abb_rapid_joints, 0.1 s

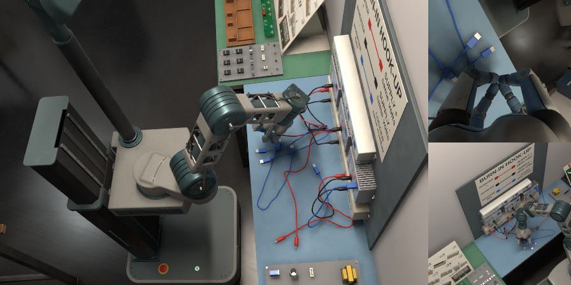R joints 22 -47 22 113 -33 55 -55, 424 174 81, -34 18 -92, -22 94 27, 5, tips 0 -15 154, 9 0 151, 0 9 151, -13 0 153. Torso joints 528. Base. Camera 469 -579 1377, -15 48 -87, 99 3 -16
MoveAbsJ [21.6,-47.1,21.7,113.0,-32.8,54.9,-54.6], vmax, fine, tool0;
g_MoveTo 5.0;
Set_thumb [0.0,-14.6,153.7];
Set_index [9.2,0.0,150.9];
Set_middle [0.0,9.4,151.2];
Set_ring [-12.9,0.0,152.9];
Set_torso [527.6];
Set_base [0.0,0.0,0.0];

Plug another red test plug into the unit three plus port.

MoveAbsJ [24.6,-45.8,15.2,118.4,-33.8,46.0,-36.5], vmax, fine, tool0;
g_MoveTo 0.0;
Set_thumb [0.0,3.8,141.7];
Set_index [-14.3,0.0,132.4];
Set_middle [0.0,-15.1,132.2];
Set_ring [15.6,0.0,130.9];
Set_torso [528.7];
